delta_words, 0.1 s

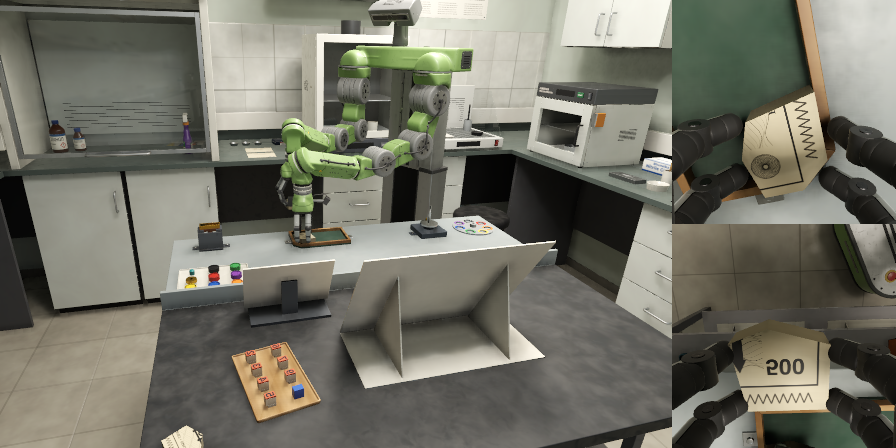R -144 537 1581, 0 100 0, 97 0 25, 55, tips 18 -37 146, 18 34 146, -18 34 146, -18 -31 146. L -99 602 1414, 1 100 0, 0 0 -100, 52, tips 18 34 146, 18 -34 147, -18 -32 147, -18 32 146. Base. Camera 637, 1 37 93, 100 -2 0

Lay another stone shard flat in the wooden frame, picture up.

R up 1 tipaway 0 close 15t500514497i500479495m500481496r500520495 L right 7 up 28 near 3 cw 2 open 23t500511500i500488500m500487500r500514500
